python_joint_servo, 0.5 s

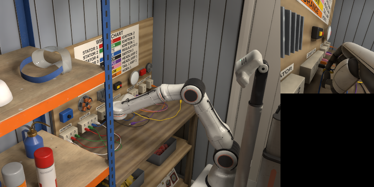R joints -14 26 95 -99 86 120, 739 -84 53, 47 -40 -79, -5 -90 42, 0, tips 23 53 155, 26 79 158, 9 64 89, -14 61 80, -31 59 73. Torso joints 277. Base. Camera -291 1284 1011, 50 -74 -45, -83 -56 1
arm.servo_j([-0.243, 0.448, 1.655, -1.736, 1.506, 2.101])
arm.gripper.move(0.000)
arm.move_thumb(0.023, 0.053, 0.155)
arm.move_index(0.026, 0.079, 0.158)
arm.move_middle(0.009, 0.064, 0.089)
arm.move_ring(-0.014, 0.061, 0.080)
arm.move_little(-0.031, 0.059, 0.073)
torso.move(0.277)
base.move(0.000, 0.000, 0.000)

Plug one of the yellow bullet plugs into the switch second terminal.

arm.servo_j([-0.246, 0.502, 1.581, -1.747, 1.563, 2.087])
arm.move_thumb(0.027, 0.074, 0.143)
arm.move_index(0.030, 0.058, 0.144)
arm.move_middle(0.009, 0.064, 0.090)
arm.move_little(-0.030, 0.059, 0.073)
